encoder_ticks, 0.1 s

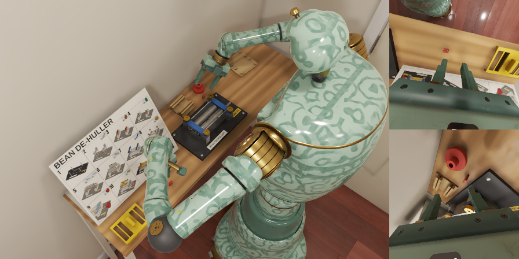R joints 58 38 -75 89 98 -60 101, 494 -99 85, 14 56 -82, -65 -57 -50, 62. L joints 27 69 -47 122 94 -100 -103, 325 334 86, -1 -1 -100, 2 100 -1, 31. Torso joints 434. Base. Camera -138 708 1286, 36 -42 -83, -76 -65 0
2707,2482,1197,3060,3167,1363,3198,62,2356,2830,1515,3441,3112,905,871,31,434,0,0,2048

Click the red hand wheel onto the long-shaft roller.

2662,2485,1235,3005,3242,1430,3248,62,2295,2918,1549,3384,3108,1034,720,31,434,0,0,2048
